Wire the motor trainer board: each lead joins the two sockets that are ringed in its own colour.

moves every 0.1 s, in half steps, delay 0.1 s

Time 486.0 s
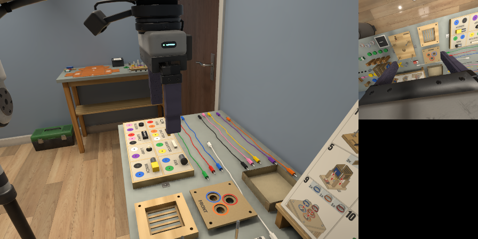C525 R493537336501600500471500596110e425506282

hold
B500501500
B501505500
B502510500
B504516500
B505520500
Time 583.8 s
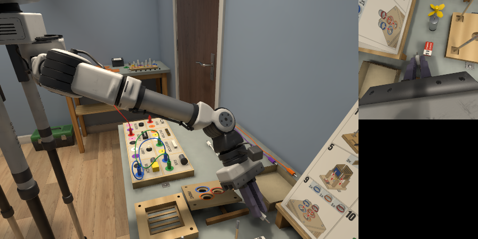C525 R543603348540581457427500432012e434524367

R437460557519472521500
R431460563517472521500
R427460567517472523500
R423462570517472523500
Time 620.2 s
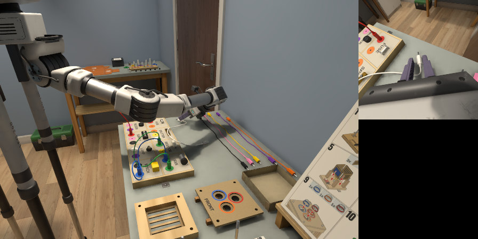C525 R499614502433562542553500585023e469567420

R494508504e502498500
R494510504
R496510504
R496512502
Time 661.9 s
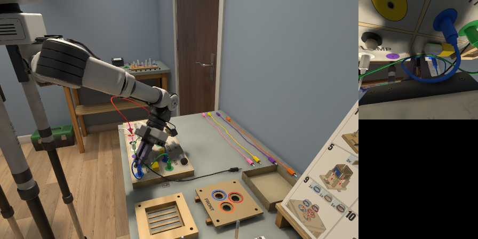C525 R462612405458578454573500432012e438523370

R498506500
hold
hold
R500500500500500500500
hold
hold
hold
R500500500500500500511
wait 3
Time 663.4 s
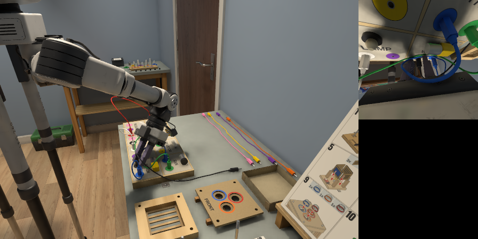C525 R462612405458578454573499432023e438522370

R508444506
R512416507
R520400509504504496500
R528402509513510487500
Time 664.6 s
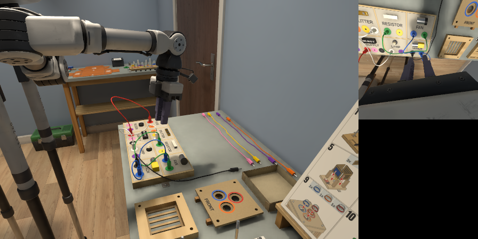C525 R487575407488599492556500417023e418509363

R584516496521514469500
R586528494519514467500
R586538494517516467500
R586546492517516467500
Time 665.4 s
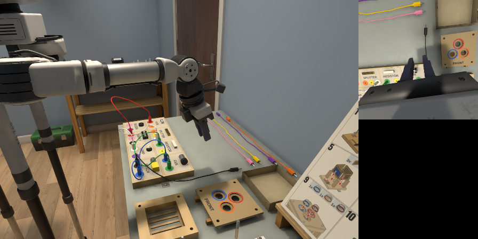C525 R522590404535593514537500407023e420531359

R566560493512516463500
R560558493510516463500
R552556496510516463500
R540554496510516461500
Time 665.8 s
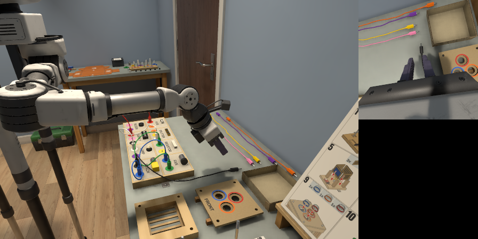C525 R535601402559579516527500404023e418545358

R530546499508514464500
R520538501507512470500
R512530501505510478500
R506526502501506486500
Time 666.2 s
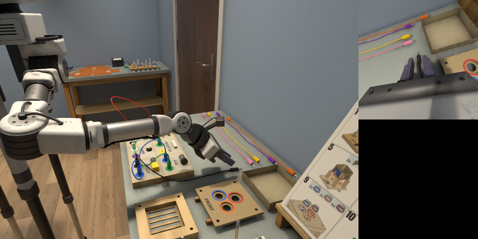C525 R539609402575564514518500402023e413562359

R504520502500502492500
R502514500
R500508500
hold
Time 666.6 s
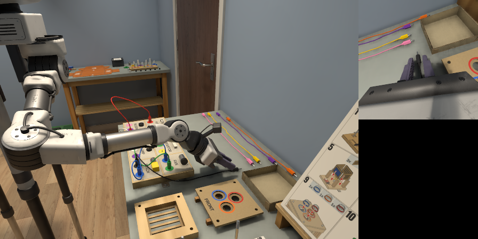C525 R540613402578562513517500401023e412566360

hold
R500500500
hold
R502502500
R504504502
R508506504
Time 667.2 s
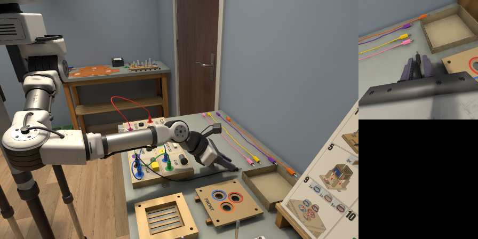C525 R540613402578562513517500401023e412567360

R508506504
R508508504
R508508504
R508510502
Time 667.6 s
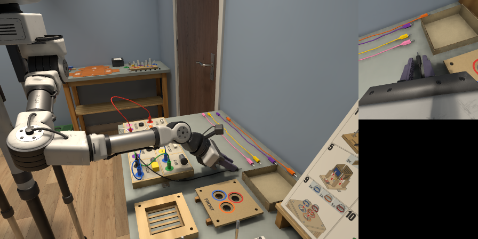C525 R542615403578562513517500401023e414568361

R506510502
R504510502
R504510502
R502512500
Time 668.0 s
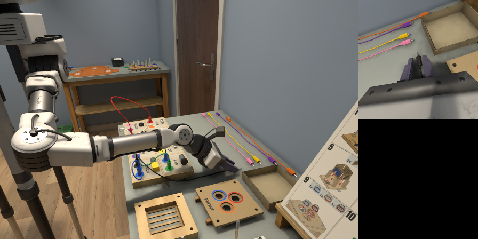C525 R543617403578562513517500401023e415569362

R502512500
R500512500
R500500500
hold
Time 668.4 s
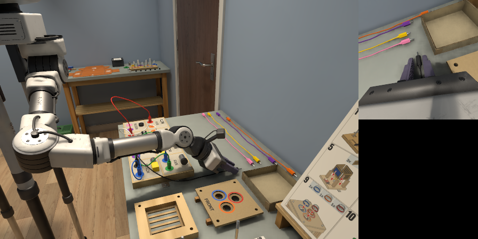C525 R543618403578561513517500401023e415570362

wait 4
R500500500500500500477
hold
hold
hold
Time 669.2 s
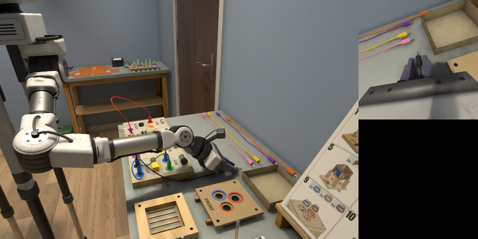C525 R543618403578562513517500401022e415570362

hold
hold
R500496500
R498476500
R494450502500500502500
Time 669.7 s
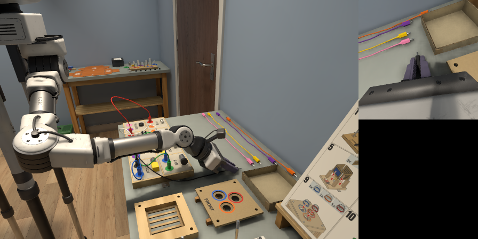C525 R543617403578562513517500401012e415569361

R484428505499500514500
R472420509495498526500
R461418516494498534500
R449422520494496538500
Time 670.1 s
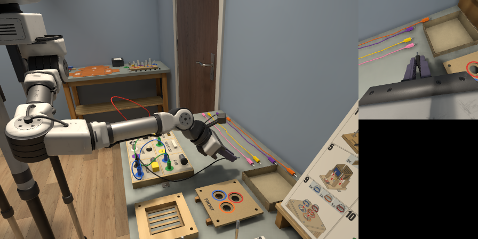C525 R539602405570571512518500402012e418552358

R435426527492496540500
R423430532492496540500
R414438536492498538500
R406446538494498538500
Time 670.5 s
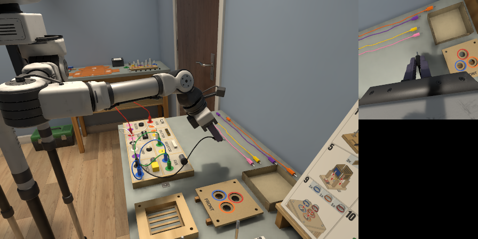C525 R525588411548587509520500402012e420533359

R400456541494496538500
R398462543494496536500
R394470545492498534500
R392478545492498534500
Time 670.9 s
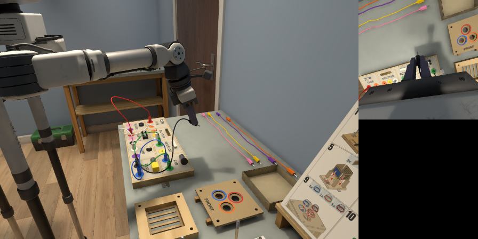C525 R504579419524597505522500403012e420521360

R390486547492496536500
R390494547492496536500
R390504547492498538500
R392512545492498538500
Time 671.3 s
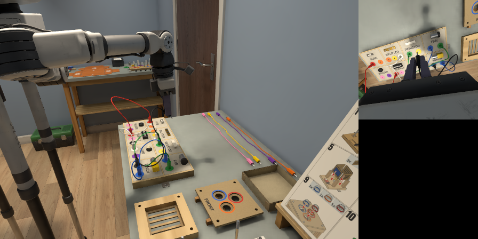C525 R482576429500600499525499403012e422514363

R398524543490496539500
R408534538490496541500
R421546534490498541500
R433554529490498539500
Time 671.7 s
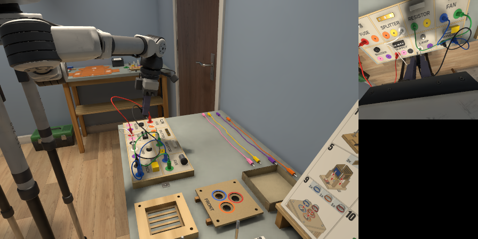C525 R461582437472596492527500404012e431514368

R447562522490498539500
R461568516490496537500
R476570511493498526500
R486564507495498514500
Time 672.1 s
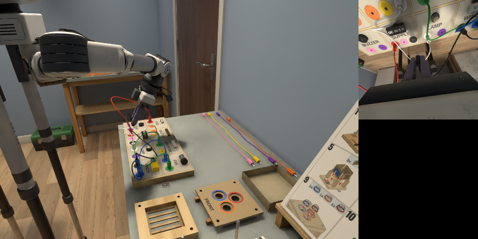C525 R451595442448584485529500404012e443522374

R492550502498500506500
R496534502
R500520502
R502510500
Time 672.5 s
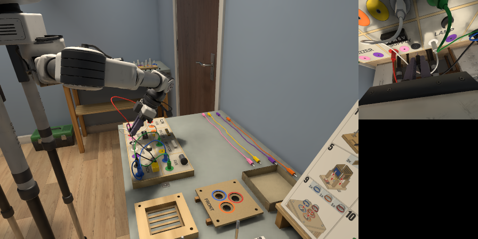C525 R450604442444581484529500404012e446527376

hold
R500500500
hold
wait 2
R500504500
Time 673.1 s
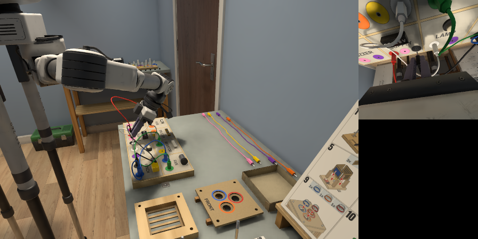C525 R450605442445582484529500404012e446528376

R498508500
R498510502
R500510502
R500512500
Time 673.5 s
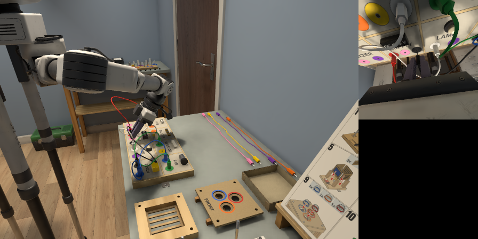C525 R450607442445582484529500404012e446529376

R500512500
R500512500
R500512500
R500514500
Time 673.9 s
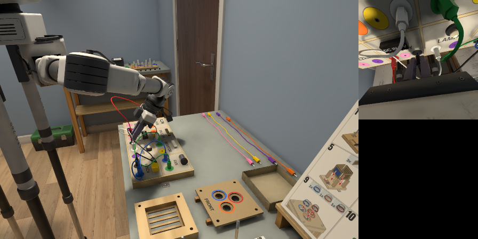C525 R450609442444582483529500404012e447530376

R498514500
R498516500
R498520500
R498522500
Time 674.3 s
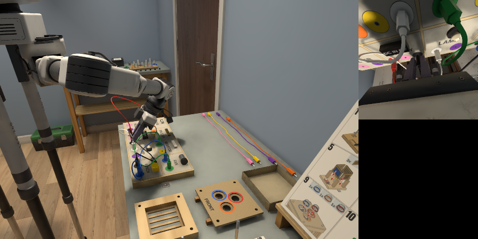C525 R450611443444581483529500404012e448531376

R498520498
R498522498
R500500500500500500500
R498498500500500498500
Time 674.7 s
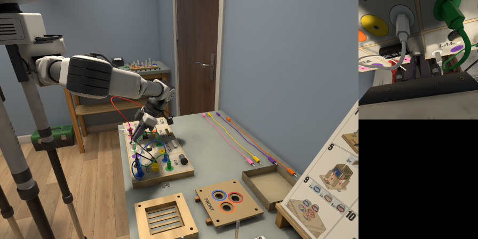C525 R450612442443581483529500404012e448532377

hold
hold
hold
hold
R498500500
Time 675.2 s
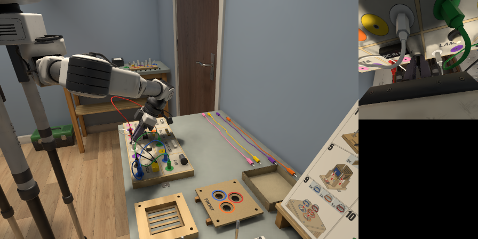C525 R450612442445582483529500404012e447531376

hold
hold
R498502500500500500511
hold
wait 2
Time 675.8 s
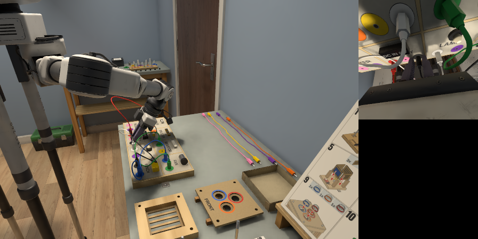C525 R450612443445582483529500404023e447531377

R502486500
R506462500
R514434501
R522410501
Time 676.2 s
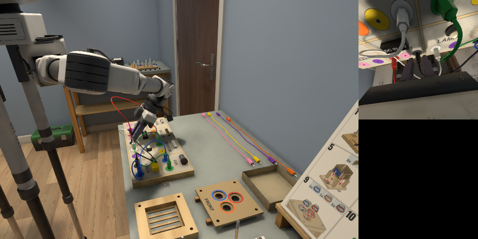C525 R451605443445582483529500404023e447527376

R530402499502506494500
R536410496505518484500
R540424494505526476500
R546436492505530472500
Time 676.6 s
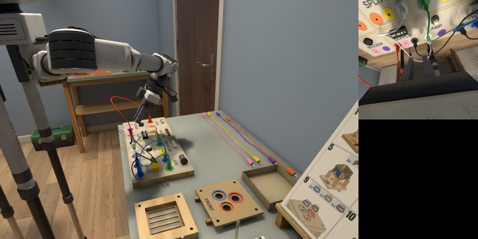C525 R458586442452587491519500402023e439515374

R552448490505530472500
R557456487503528472500e461476482
R561466485501528472500e471494483
R567474483499528472500e483516483
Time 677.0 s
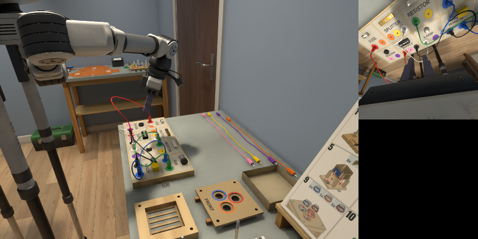C525 R470577440470595500498500400023e431510370

R575482481499530472500e489514488
R579490480497528472500e494496498
R583500478495528470500e500492504
R587508478493528470500
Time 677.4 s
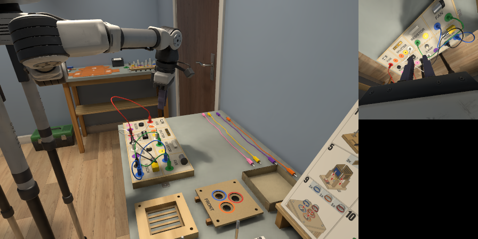C525 R486574435490599502478500402023e430510369

R591516476491528472500
R593522474489528472500
R593528474489528472500
R593532474487528473500
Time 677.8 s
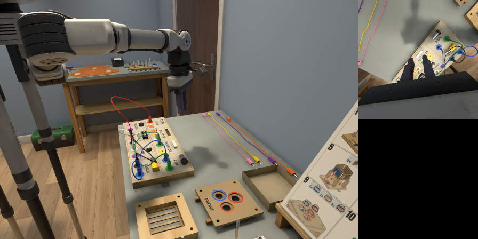C525 R505578430509599495458500409023e434510372

R595536476487528475500
R593540476485528475500
R591546476483528475500
R587548478481528475500
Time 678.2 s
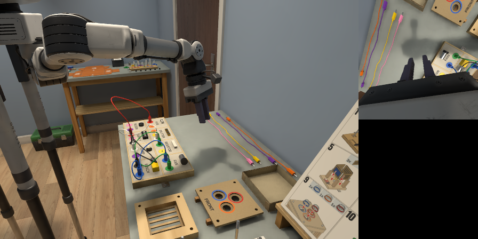C525 R524586425524595482441500420023e443512378

R583548478481528477500
R579548478479528477500
R573548481477528479500
R567548483477528481500
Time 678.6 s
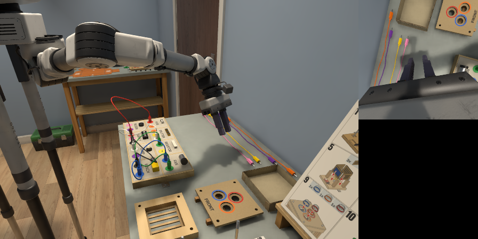C525 R541595420533587463425500433023e455517388

R559546485477528481500
R551544488475528481500
R544542490473528483500
R536540492473528485500
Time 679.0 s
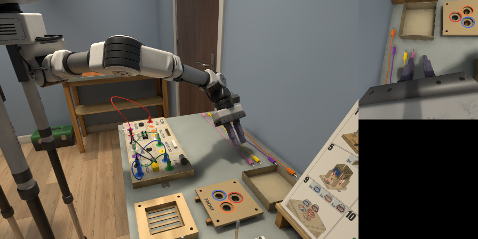C525 R552604417533575443413500450023e466526402

R526536495475526487500
R518530497478522491500
R510524500484516495500
R506522500490510496500
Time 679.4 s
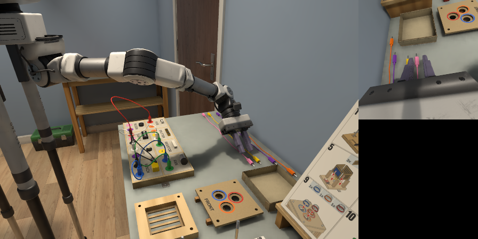C525 R557611416527564428406500465023e472536415

R504518498
R502512500
R500506502
hold
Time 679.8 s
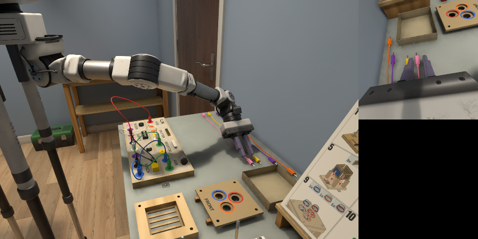C525 R557613416526562426406500467023e473539417

R500502500
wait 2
R502502498
R504504496
R506506494
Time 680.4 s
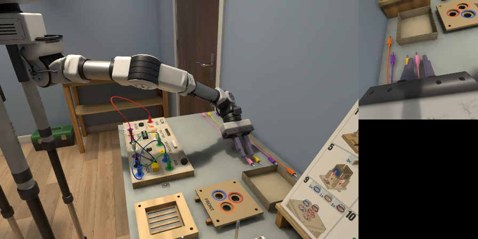C525 R558614415526562426406500467023e473539417

R506508494
R504508494
R502510494
R502510494
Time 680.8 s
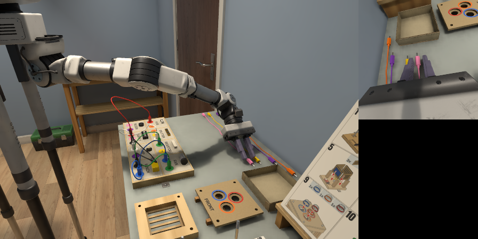C525 R559616414526562426406500467023e473541417

R502510494
R502510496
R500512498
R500512500
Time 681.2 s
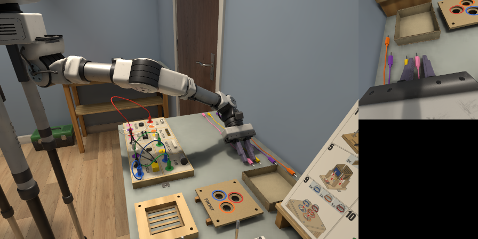C525 R559618413526562426406500467023e473542418

R500512502
R500500500
hold
hold
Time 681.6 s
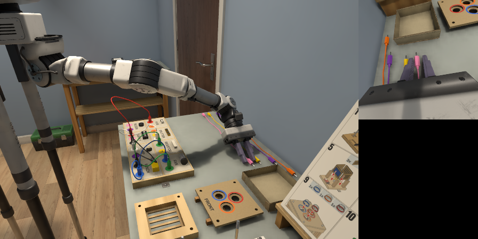C525 R559618413526562426406500467023e473542418

hold
hold
hold
R500500500500500500477
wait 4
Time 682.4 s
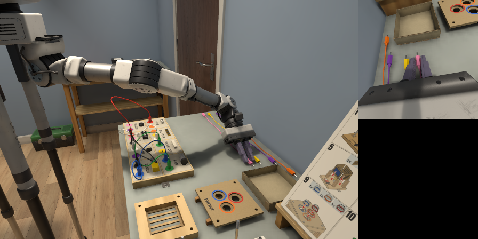C525 R559618413526562426406500467012e473542418

hold
R498492502
R496470502
R490446504504498502500
R482432509512490505500
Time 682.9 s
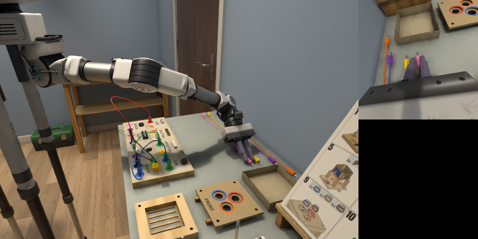C525 R558614414526562426406500466012e472538415

R475430515520482509500
R467434518527478511500
R457440522529476515500
R447444528529476517500
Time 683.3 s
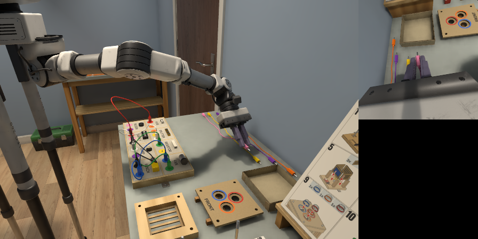C525 R552600417531573440411500454012e465523401

R438446537527476517500
R428448543527476519500
R420452546525476519500
R412456550525476519500
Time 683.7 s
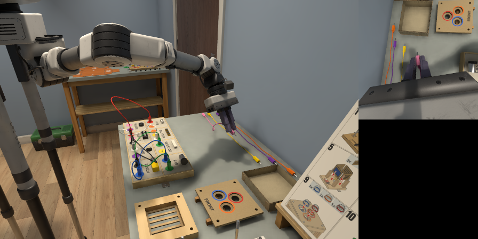C525 R539589425530586460421500439012e455513389

R408462552523478521500e456486454
R404466554521478521500e464510456
R404470556519478521500e470518461
R402474557519480521500
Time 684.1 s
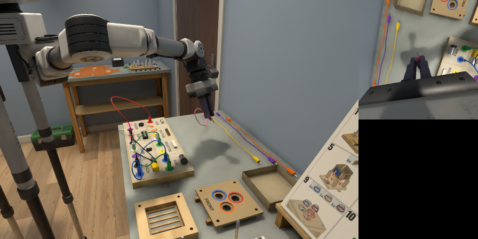C525 R519581435524595478432500427012e446513380

R401478559517480521500
R399482559517480523500
R399488559517480523500
R401492559515480523500
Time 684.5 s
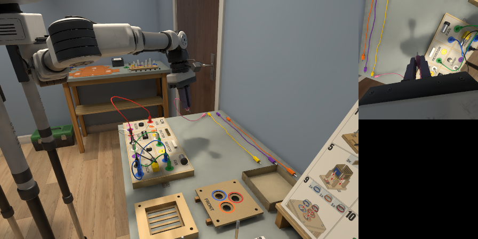C525 R499577447511599492443500418012e442513377

R399494559513478523500
R399498561513478525500
R397504561513478527500
R399510561513478527500
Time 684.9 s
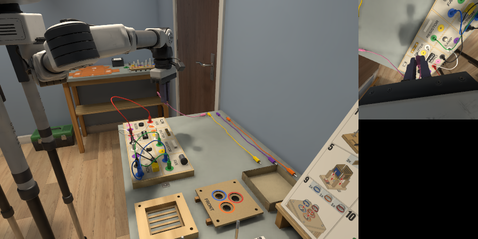C525 R478576459496600502456500410012e443516377

R401514559513476529500
R404520556511476530500e531526521
R412526552509476530500e537528528
R420532546507476532500
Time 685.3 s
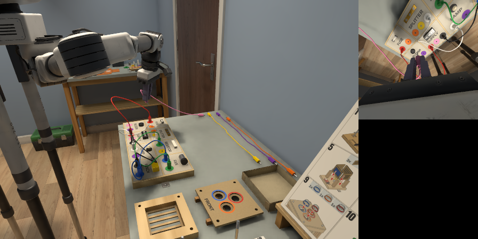C525 R458580471475597507472500404012e449521381

R430538541507476532500
R442544535505476530500
R451548528503476530500
R463550522503476530500
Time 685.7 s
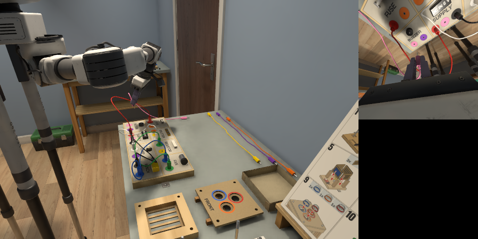C525 R444588479454589505489500401012e458532388

R471554515501478528500
R480558509501484520500
R486556507500492510500
R494544502
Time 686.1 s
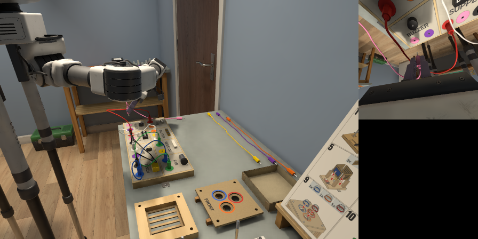C525 R439599482439579498503500400012e463543394

R498528500
R500516500500500500500
hold
hold
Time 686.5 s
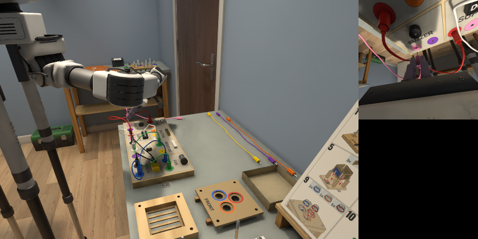C525 R438605482438579498503500400012e463545395

R500500500
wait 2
R500502500
R500504500
R500508502
